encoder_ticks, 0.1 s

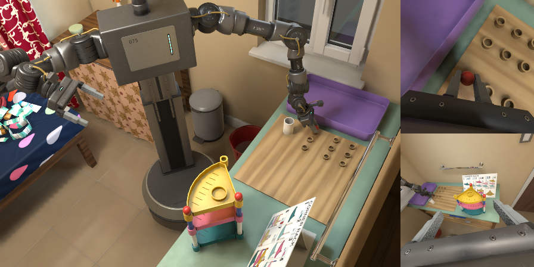R joints 100 67 -58 121 -62 23 -75, 488 -248 671, 42 74 -53, 87 -49 0, 110. L joints 50 69 -121 78 -8 -31 -23, 334 699 43, 27 45 -85, 86 -52 0, 27. Torso joints 905. Base. Camera 1391 -64 1444, -66 11 -75, 27 96 -10
3191,2812,1390,3425,1341,2310,1189,110,2613,2837,668,2935,1958,1690,1790,27,905,0,0,2048

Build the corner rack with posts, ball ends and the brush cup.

3191,2812,1390,3425,1341,2310,1189,110,2620,2846,670,2947,1953,1686,1786,0,905,0,0,2048
